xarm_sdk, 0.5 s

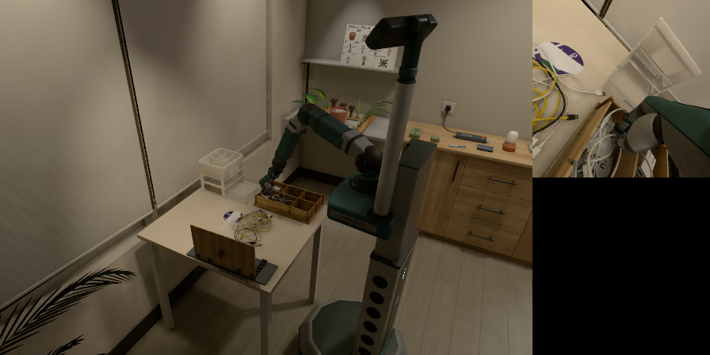R 629 -128 65, -18 -9 -98, 98 -6 -18, 0, tips 15 45 124, 24 50 125, 5 47 126. Base. Camera -329 1239 1151, 50 -70 -51, -82 -58 0
arm.set_servo_cartesian([628.5, -127.5, 65.5, -169.8, 5.5, 87.2])
arm.set_gripper_position(0)
arm.move_thumb(15.5, 44.7, 123.7)
arm.move_index(23.9, 49.7, 125.4)
arm.move_middle(5.1, 47.4, 125.7)
base.move(0.0, 0.0, 0.0)

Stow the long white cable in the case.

arm.set_servo_cartesian([626.5, -126.9, 29.6, -181.3, 7.5, 86.1])
arm.move_thumb(16.8, 59.1, 117.8)
arm.move_index(21.2, 41.3, 122.0)
arm.move_middle(4.7, 38.7, 120.8)
base.move(0.1, 0.0, 0.0)
